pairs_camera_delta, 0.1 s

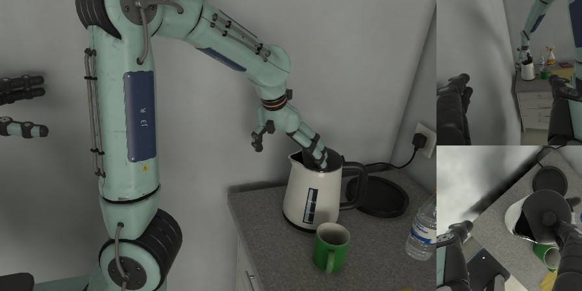R 182 19 961, 28 67 68, 82 20 -54, 152, tips 0 -86 176, 15 96 173, -15 106 168. L -386 -83 761, 90 -9 42, 38 59 -71, 152, tips 0 92 177, 15 -91 178, -15 -91 178. Camera 720, 0 -85 -52

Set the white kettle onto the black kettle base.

R: position x=-5 y=+9 z=+9 rotation rx=+3.5 ry=-2.7 rz=+4.8 grip=-4 thumb thumb_x=+0 thumb_y=+0 thumb_z=+0 index index_x=+0 index_y=-19 index_z=+7 middle middle_x=+0 middle_y=-42 middle_z=+15 | L: position x=+1 y=-1 z=+1 rotation rx=-0.1 ry=-0.1 rz=+0.0
